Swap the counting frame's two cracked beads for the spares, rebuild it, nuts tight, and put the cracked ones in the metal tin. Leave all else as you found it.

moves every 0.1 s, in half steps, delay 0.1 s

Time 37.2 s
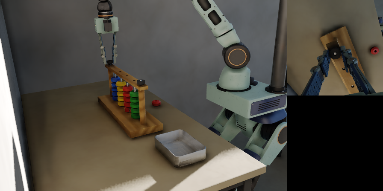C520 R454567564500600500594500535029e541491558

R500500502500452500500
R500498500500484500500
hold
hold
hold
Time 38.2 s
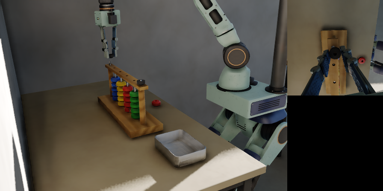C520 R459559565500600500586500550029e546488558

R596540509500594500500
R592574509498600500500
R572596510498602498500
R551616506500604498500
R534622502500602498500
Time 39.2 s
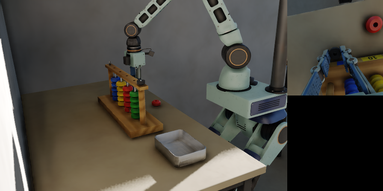C520 R483609567501600500545500411029e552485554

R500530500
R500512500
hold
hold
R500500500500500500500
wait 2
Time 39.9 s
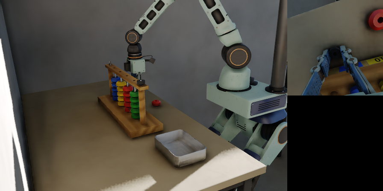C520 R483614567500600500538500408029e548487554

hold
R500500500500500500510
R500500500500500500509
hold
hold
R498492500
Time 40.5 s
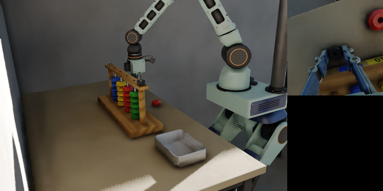C520 R483614567500600500539500408038e548487554

R498474500500502500500
R500448498500514500500
R501418494500540500500
R502396484500562500500
R502388470498576500500
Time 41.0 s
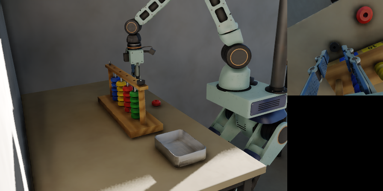C520 R483597566500600500512500401038e557482551

R505390453498584500500
R506398433498588498500
R506410417500590498506
R507428403500588498500
R507444392498584500500
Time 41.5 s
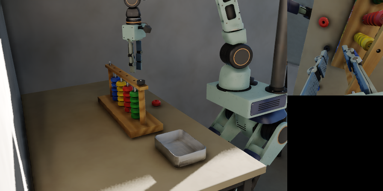C520 R485573550500600501442500418044e568479547

R509458384498578500500
R510468378498576498500
R510478378498572498500
R510482378498570500500
R510484376498570500500
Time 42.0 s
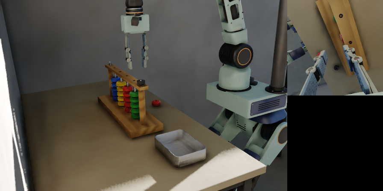C520 R488562514500600500401500483044e570479540

R510486380498570500500
R511490384498570500500
R510494398498562500500
R505502427498548500500
R503506457498532500500
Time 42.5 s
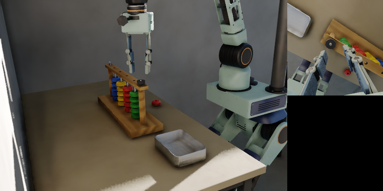C520 R490560486500600501408500540044e565482530

R500504484498516500500
hold
hold
hold
R500516502500492500500
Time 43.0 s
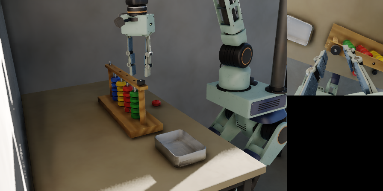C520 R490561484500600500412500547044e565482530

R500532504500486500500
R500538504500484500500
R501534506500484500500
R500520504
hold
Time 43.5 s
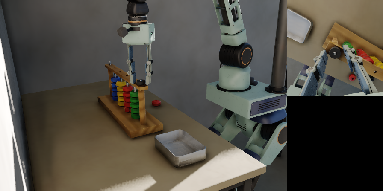C520 R491569485500600500407500536044e564482530

hold
R502500500500500500476
hold
hold
hold
hold
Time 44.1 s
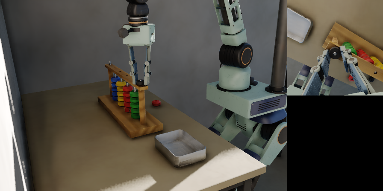C520 R491569485500600500407500535028e564482530

hold
R500500500500492500500
R500500500500460500500
R500500500500422500500
R500500500500400500500
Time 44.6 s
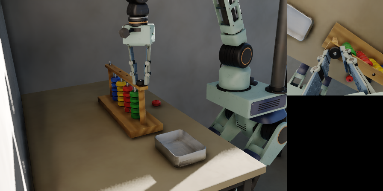C520 R491569485500600500401500515028e564482530

R500500500500394500500
R500500500500392500500
R500500500500390500500
R500500500500390502500
R500500500500390502500
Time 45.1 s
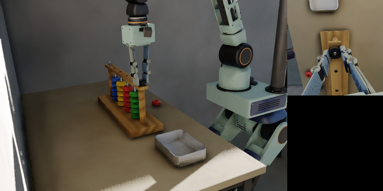C520 R491569485501600500435500424028e562482532

R500500500500390500500
R500500500500390500500
R500500500500388500500
R500500500500390502500
R500500500500390502500
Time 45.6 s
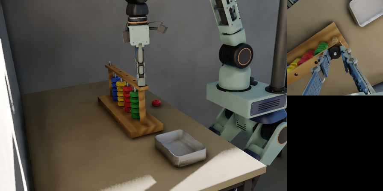C520 R491569485501600500522500403028e561482534

R500500500502388502500
R500500500502390500500
R500500500502390502500
R500500502502390502500
R500500502500388502500e490500515
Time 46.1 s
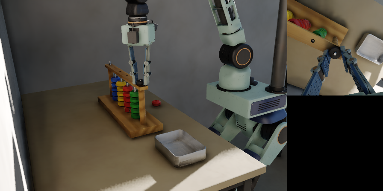C520 R491569485501600500598499480028e559482537

R500500502500388502500
R500500502500390502500
R500500500500390502500
R498500500500392502500
R498500500500390502500
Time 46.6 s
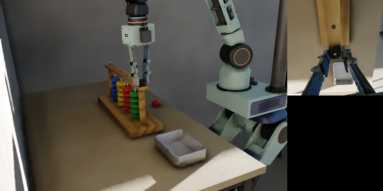C520 R491569485501600500566499575028e556483540

R498500500500390502500
R498500500498396502500
R498500500498408502510
R498500500498444502500
hold
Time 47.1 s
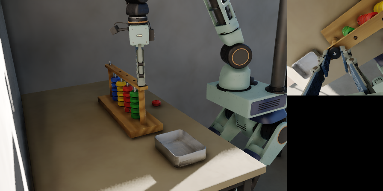C520 R490568485500600500480500598033e555483543

R502500500500498500500
R502500500500500500500
hold
hold
R500500500500540500500
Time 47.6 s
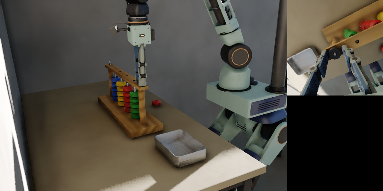C520 R491569485500600500477500597038e555483543

R500500500500580500500
R500500500500600500500
R500500500500606500500
R500500500500610500500
R500500500500610500500
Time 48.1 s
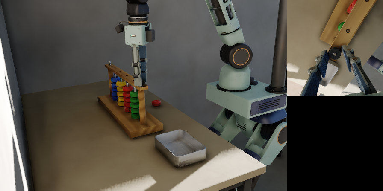C520 R491569485500600500553500585038e557483540

R500500500498612500500
R500500500498610500500
R500500500500610498500
R500500500500610498500
R500500500500608500500
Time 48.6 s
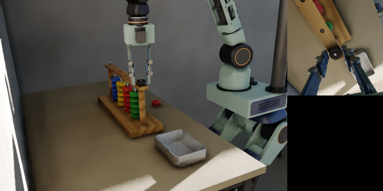C520 R491569485500600500600500496038e559482537

R500498500500610500500
R500500498500610500500
R500502500500612500500
R500500500498612500500
R500500500498610500500
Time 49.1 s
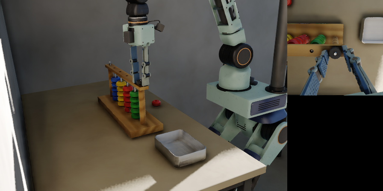C520 R491569485500600501546500411038e561482534

R500500500500608500500
R500500500500610500500
R500500500498610500500
R500500500498610500500
R500500500500610500500
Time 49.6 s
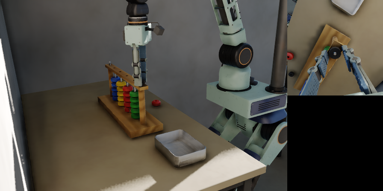C520 R491569485500600500447500415038e563482532

R500500500500610500500
R500500500498610500500
R500498500498610500500
R500498500500602500500
R500500500500590500500
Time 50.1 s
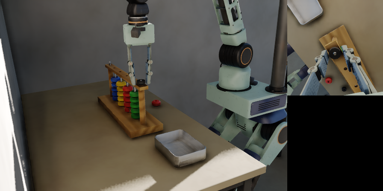C520 R491568485500600500400500502038e564482530

R500502500500554500500
R500500500500520500500
hold
R502500500500500500482
hold
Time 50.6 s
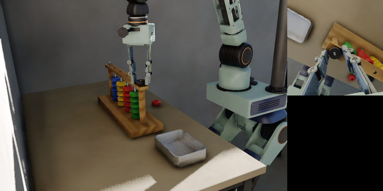C520 R491568485500600500407500536038e565482529

R500500500
hold
hold
hold
R500500500500492500500
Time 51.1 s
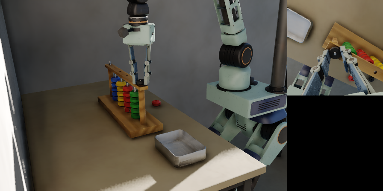C520 R491568485500600500407500536028e565482529

R500500500500460500500
R500500500500424500500
R498500500500402500500
R500500500500394500500
R500500500500390500500e489502513
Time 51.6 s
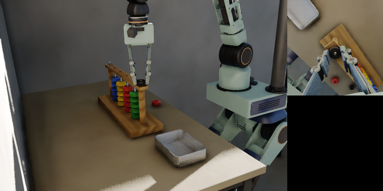C520 R491568485500600500401500487028e564482530

R500500500502388500500
R500500500502390500500
R500500500502390500500
R500500500502390500500
R500500500502390500500
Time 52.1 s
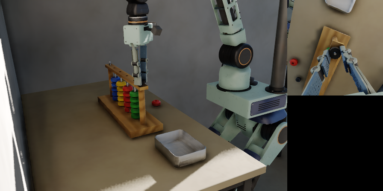C520 R491568485500600499471500404028e562482534

R500500500502390500500
R500500500502390502500
R500500500502390502500
R500500500502388502500
R500500500502388502500
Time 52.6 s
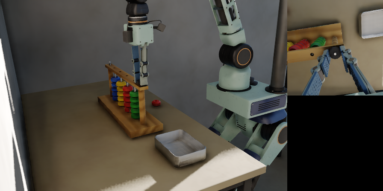C520 R491568485501600500568499427028e560482536

R500500500502390502500
R500500500502390502500
R500500500500390502500
R500500500500390502500
R498500500500390502500
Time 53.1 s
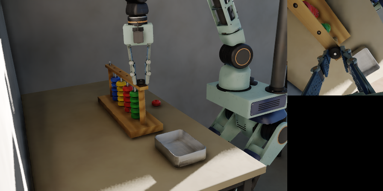C520 R491568485501600500599499512028e558483537

R498500500500390502500
R498500500498390502500
R498500500498392502500
R498500500498392502500
R498500500498396500500
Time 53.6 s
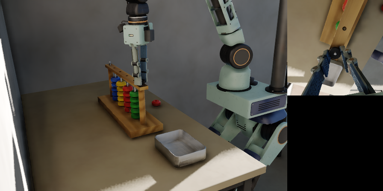C520 R491568485500600501530499595028e556483541

R498500500500408500510e490502517
R498500500498444500500
R500500500498482500500
hold
hold
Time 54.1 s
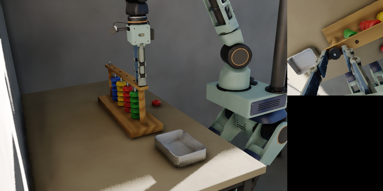C520 R490568485500600500477500597038e555483543

hold
R500500500500540500500
R500500500500580500500
R500500500500600500500
R500502500500606500500
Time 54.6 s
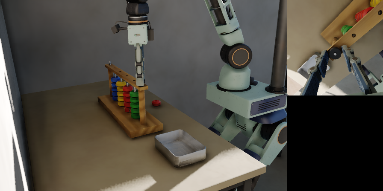C520 R490568485500600500526500597038e556483541

R500500500500610498500
R500500500500612498500
R500500500500610500500
R500500500500610500500
R500500500500610500500
